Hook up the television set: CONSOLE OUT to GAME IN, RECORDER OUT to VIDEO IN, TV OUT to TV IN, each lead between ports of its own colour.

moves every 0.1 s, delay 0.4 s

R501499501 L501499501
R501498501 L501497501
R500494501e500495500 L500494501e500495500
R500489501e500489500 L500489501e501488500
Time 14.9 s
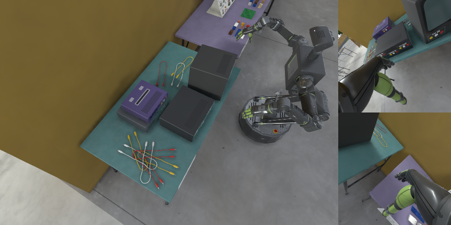C559 R665809612500600500403500525096t515488623i521606624m504606625r487607622l472604602e741798649 L637797412500600501597500476096t515512623i521394624m504394625r487393622l472396602e723788392

R500484501e500484500 L500483501e501483500
R501480501e500481500 L501479501e499482500
R501476500e499478500 L501475501e496483501
R501475500e498479499 L500474500e494484501
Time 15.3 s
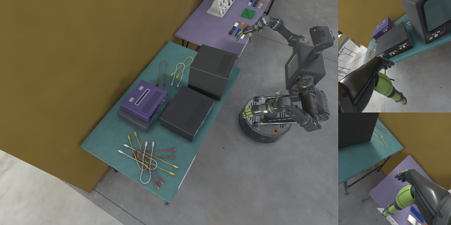C559 R665806612500600500403500525096t515488623i521606624m504606625r487607622l472604602e741795649 L637795412501600501597500476096t515512623i521394624m504394625r487393622l472396602e723785392

R500478501e499480500 L500477500e497482501
R500480501e500480500 L500479501e500480500
R501480501e500480500 L501479501e500480500
R501479501e500480500 L501478501e499481500
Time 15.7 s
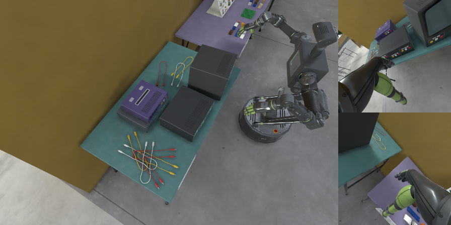C559 R666796612500600500403499525096t515488623i521606624m504606625r487607622l472604602e740786649 L637785412501600501597500476096t515512623i521394624m504394625r487393622l472396602e721778392

R501480500e500480500 L501479501e501480500
R501479500e500480500 L501479501e501480500
R501480501e500481500 L501480501e501480500
R501481501e501481500 L501480501e501480500
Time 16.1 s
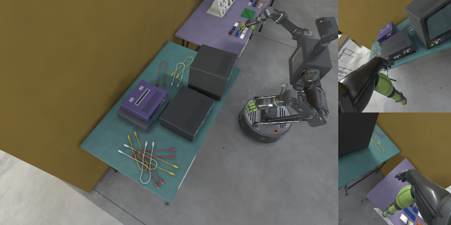C559 R665787612500600500403500525096t515488623i521606624m504606625r487607622l472604602e740778649 L637776412501600501597500476096t515512623i521394624m504394625r487393622l472396602e721769392

R501480501e500481500 L501479501e500481500
R501480501e500480500 L501478501e500480500
R501480501e500480500 L501479501e500480500
R501481501e501481500 L501481501e502480500
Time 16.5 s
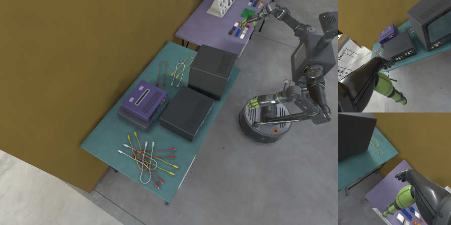C559 R665780612500600500403500525096t515488623i521606624m504606625r487607622l472604602e740771649 L637769412501600501597499476096t515512623i521394624m504394625r487393622l472396602e721763392

R501481501e500481500 L501480501e501480500
R501479501e500480500 L501478501e500480500
R501479500e500480500 L501478500e500480500
R501479500e500480500 L502479500e500480500
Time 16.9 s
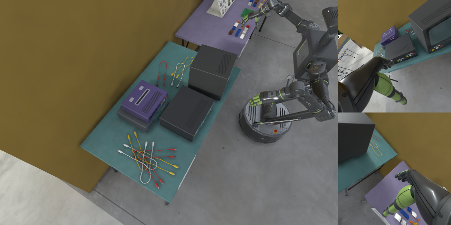C559 R665770612500600500403500525096t515488623i521606624m504606625r487607622l472604602e740760649 L637759412501600501597500476096t515512623i521394624m504394625r487393622l472396602e721752392

R502480501e500481500 L502480501e501481500
R502480501e501482500 L502480501e500481500
R502484501e501483500 L502482501e503480499
R501488501e503485501 L501487501e507478498
